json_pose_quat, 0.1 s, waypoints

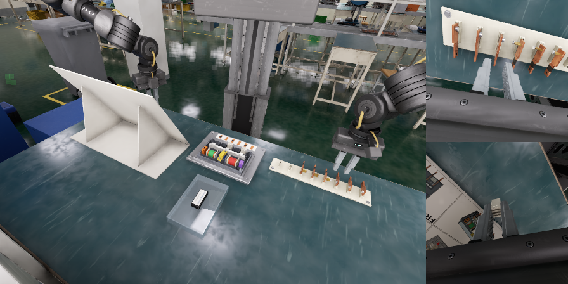R 183 -337 97, 0 1 -100, -80 61 1, 13. L 296 357 60, 0 1 -100, -20 -98 0, 20. Base. Camera 837 92 502, -75 -20 -62, -29 96 3
{"right": {"position": [0.183, -0.337, 0.097], "rotation": [0.003, -0.444, 0.896, 0.005], "gripper": 0.013}, "left": {"position": [0.296, 0.357, 0.060], "rotation": [0.003, -0.995, 0.099, 0.001], "gripper": 0.020}, "base": [0.000, 0.000, 0.000]}

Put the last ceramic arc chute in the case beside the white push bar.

{"right": {"position": [0.208, -0.311, 0.097], "rotation": [0.001, -0.470, 0.883, 0.001], "gripper": 0.000}, "left": {"position": [0.295, 0.357, 0.059], "rotation": [0.001, -0.995, 0.096, -0.001]}, "base": [0.000, 0.000, -0.001]}
